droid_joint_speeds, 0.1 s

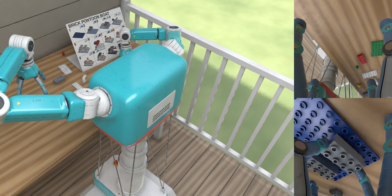R joints 43 67 -47 109 -98 91 -26, 388 -342 39, -16 5 -99, -31 -95 0, 57, tips 0 -34 122, 78 0 121, 0 36 123, -81 0 120. L joints 87 92 -57 127 -64 99 72, 332 329 301, 0 0 -100, 97 24 0, 126, tips 0 73 123, 73 0 123, 0 -73 123, -73 0 123. Torso joints 392. Base. Camera -554 764 1134, 41 -60 -68, -77 -63 10

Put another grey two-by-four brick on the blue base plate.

[-0.02, -0.01, -0.01, 0.01, -0.03, -0.02, 0.01, 0.67, 0.000, 0.000, 0.000, 0.000, 0.000, 0.000, 0.000, 0.000, 0.000, 0.000, 0.000, 0.000, 0.00, 0.01, 0.00, 0.00, 0.00, 0.00, -0.01, 0.00, 0.000, 0.000, 0.000, 0.000, 0.000, 0.000, 0.000, 0.000, 0.000, 0.000, 0.000, 0.000, 0.000, 0.000, 0.000, 0.00]
